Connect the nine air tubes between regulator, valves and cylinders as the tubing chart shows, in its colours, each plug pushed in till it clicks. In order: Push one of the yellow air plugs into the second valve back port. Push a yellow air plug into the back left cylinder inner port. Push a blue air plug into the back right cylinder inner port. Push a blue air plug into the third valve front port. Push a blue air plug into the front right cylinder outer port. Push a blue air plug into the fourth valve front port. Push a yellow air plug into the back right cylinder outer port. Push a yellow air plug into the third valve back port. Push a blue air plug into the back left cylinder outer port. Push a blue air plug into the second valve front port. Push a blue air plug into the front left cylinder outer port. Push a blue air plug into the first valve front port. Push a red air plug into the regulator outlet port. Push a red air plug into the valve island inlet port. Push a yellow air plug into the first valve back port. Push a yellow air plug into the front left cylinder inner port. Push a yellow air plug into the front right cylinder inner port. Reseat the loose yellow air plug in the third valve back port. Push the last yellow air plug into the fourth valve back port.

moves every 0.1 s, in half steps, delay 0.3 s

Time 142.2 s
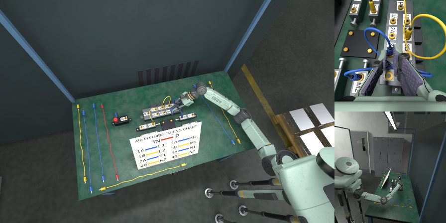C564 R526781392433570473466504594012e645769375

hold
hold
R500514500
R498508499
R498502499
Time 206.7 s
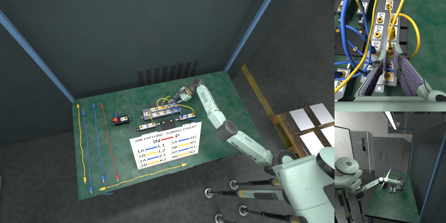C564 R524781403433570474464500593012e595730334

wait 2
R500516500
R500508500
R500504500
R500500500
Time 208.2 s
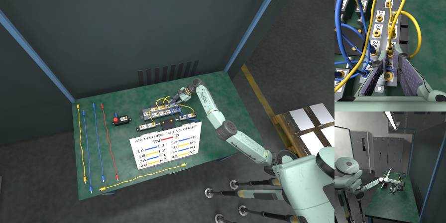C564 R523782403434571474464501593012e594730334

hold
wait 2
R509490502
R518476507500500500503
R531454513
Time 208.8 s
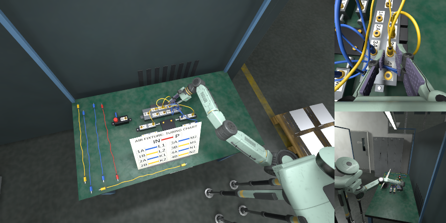C564 R524782403434571474464501593024e595730334

R538438514499500502500e518462507
R528412511496500507500e522452508
R512394505494500513500e525454508
R501388498495500512500e523456507
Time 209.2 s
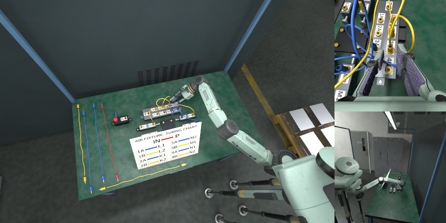C564 R529773405434570474464501593027e596725335

R498388499e526460510
R500388500501500498500e528462519
R500394500504498493500
R500422500504500490500
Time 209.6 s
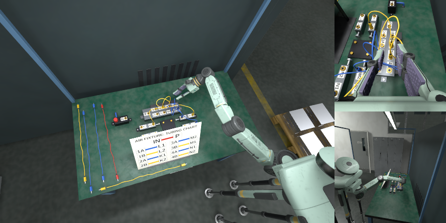C564 R530750405429565472465501594027e601716336

R498460499504500490500
R497484500
hold
hold
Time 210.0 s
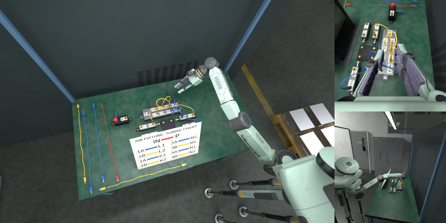C564 R531734405434570474464501593027e607712341

hold
B499500500
B492504500
B479511500
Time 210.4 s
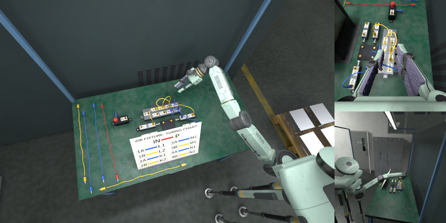C564 R530733405434570474464501593027e607712341

B465518500
B455523500
R500498497 B449526500
B449526500
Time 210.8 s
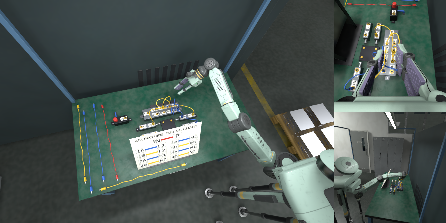C564 R529734400434570474464501593027e607712338

B454524500
B465518500
B478511500
hold
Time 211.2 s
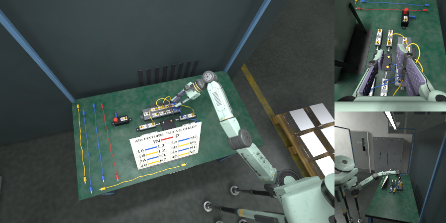C564 R524733374434570474464501593027e601712310

B501501500
B502503500
B501507500
B500509500
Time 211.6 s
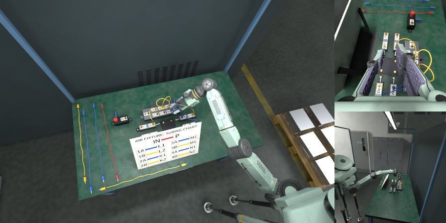C564 R523733368434570474464501593027e599712304

B499511500
B499514500
B499516500
B500519501
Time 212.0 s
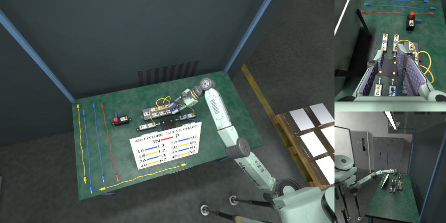C564 R520733368434570474464501593027e597712304

B500520501
B500522500
B500524500
B500527500
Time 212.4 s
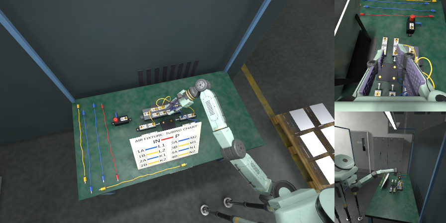C564 R512733365434570474464501593027e589712301

B500529500
B499530500
B499532500
B500534500
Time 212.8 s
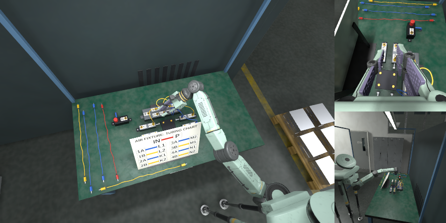C564 R501733362434570474464501593027e578712298

B500536501
B500537501
B500539500
B500540500
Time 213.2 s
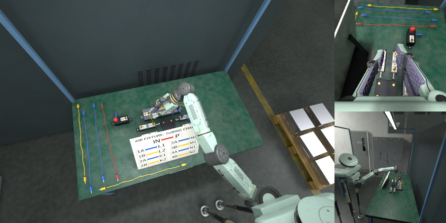C564 R488733358434570474464501593027e565712294

B499542500
B499542501
B500543500
B500545500
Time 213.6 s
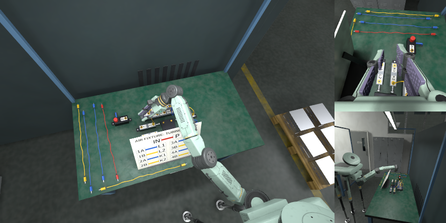C564 R474733354434570474464501593027e553712291

B500546500
B500546501
B500547501
B499547500
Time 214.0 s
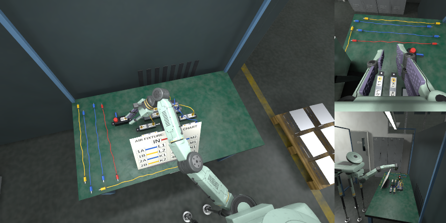C564 R454733348434570474464501593027e531712284

B499547500
B500548500
B500549501
B500548501
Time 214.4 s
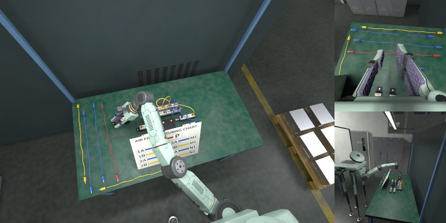C564 R435733342434570474464501593027e512712279

B499548501
B499549500
B500547500
B500546500
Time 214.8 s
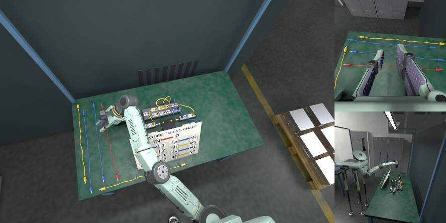C564 R417733337434570473463501593027e497712274

B500546500
B499547500
B500546501
B500545501
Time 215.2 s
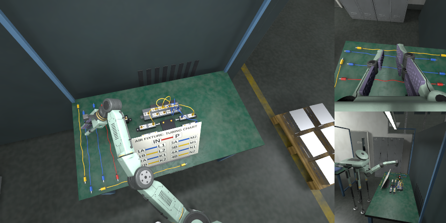C564 R396733331434570473464501593027e473712267

B500544500
B499542500
B499541500
B500539501
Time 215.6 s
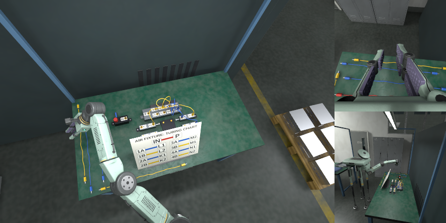C564 R377733325434570473463501593027e455712262

B500538501
B500537500
B500535500
B500534500
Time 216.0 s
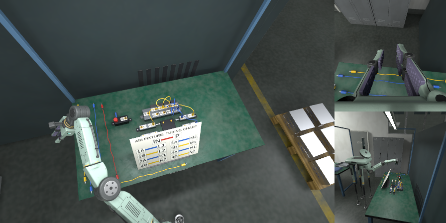C564 R361733320434570473463501593027e439712257

B500532501
B500530500
B500528500
B499526500
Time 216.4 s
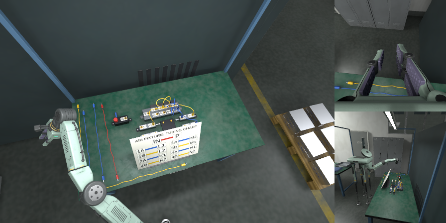C564 R347733316434570473463501593027e425712253

B499524500
B500522500
B500519500
B500517500
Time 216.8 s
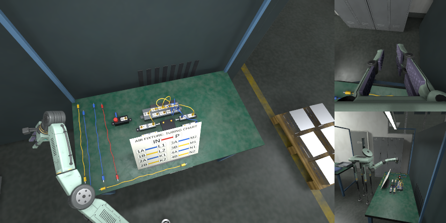C564 R337733313434570473463501593027e415712250

B500515500
B500513501
B500511501
B500508500
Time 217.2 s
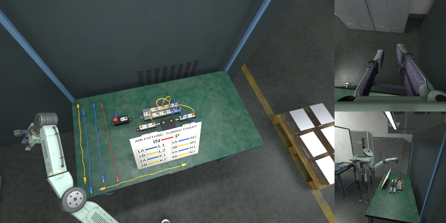C564 R331733311434570473463501593027e409712248

B500506500
hold
B502502500
B511506499
